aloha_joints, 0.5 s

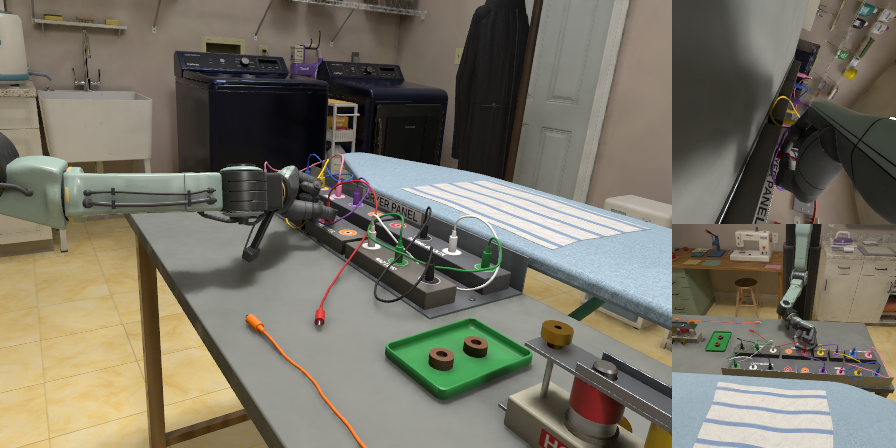R joints 13 -1 91 73 -49 -152, 660 30 49, 94 -4 -35, 8 99 10, 0, tips 18 42 129, 24 65 133, 8 55 76, -13 51 68. Torso joints 685. Base. Camera 183 -773 329, 50 81 -31, 86 -50 6
[0.226, -0.016, 1.586, 1.280, -0.860, -2.650, 0.00, 0.018, 0.042, 0.129, 0.024, 0.065, 0.133, 0.008, 0.055, 0.076, -0.013, 0.051, 0.068, 0.685, 0.000, 0.000, 0.000]

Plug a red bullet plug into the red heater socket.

[0.225, -0.013, 1.569, 1.277, -0.860, -2.652, 0.00, 0.026, 0.071, 0.109, 0.031, 0.035, 0.108, 0.008, 0.055, 0.076, -0.013, 0.051, 0.068, 0.683, 0.000, 0.000, 0.000]
